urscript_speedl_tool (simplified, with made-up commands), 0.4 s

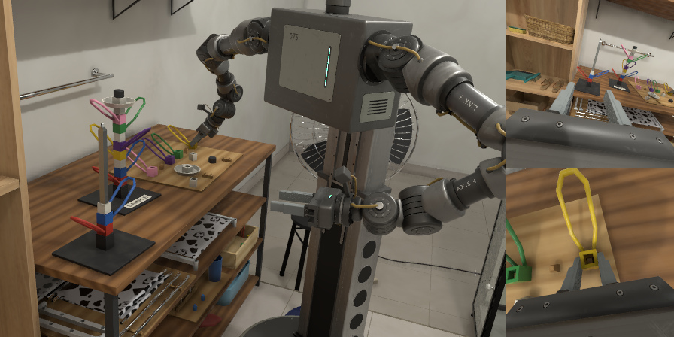R -200 667 2052, -58 79 18, 30 0 95, 28. L 93 436 983, -94 8 33, 33 0 94, 54. Base. Camera 703, 3 35 94, 100 -8 0

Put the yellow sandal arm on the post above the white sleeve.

right: speedl(in_tool([0.051, -0.019, -0.084, 0.01, -0.01, -0.01]), a=5)
right: rq_move(255)
left: speedl(in_tool([0.000, 0.000, 0.000, 0.00, 0.00, 0.00]), a=5)
left: rq_move(130)
set_base([0.000, 0.000, 0.000])
